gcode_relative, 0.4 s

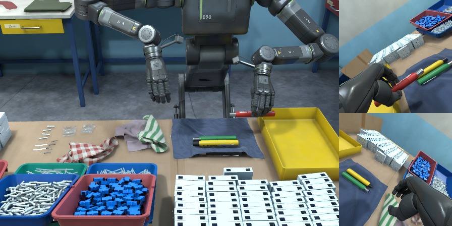R 443 -222 172, 4 14 -99, 99 9 5, 30, tips 15 24 124, 21 69 125, 4 69 125, -13 70 121, -28 72 109. L 449 102 102, 29 -16 -94, -95 4 -30, 17, tips 15 -29 124, 21 -62 126, 4 -61 126, -13 -59 122, -28 -58 110. Base. Camera 1562 -225 808, -85 1 -53, 2 100 -1

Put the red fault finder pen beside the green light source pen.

T1 G91 G1 X0.0 Y-0.3 Z-0.1 A0.0 B0.0 C0.0 S30.2
T2 G91 G1 X4.4 Y-63.6 Z-8.0 A-0.1 B-6.5 C-2.2 S2.6
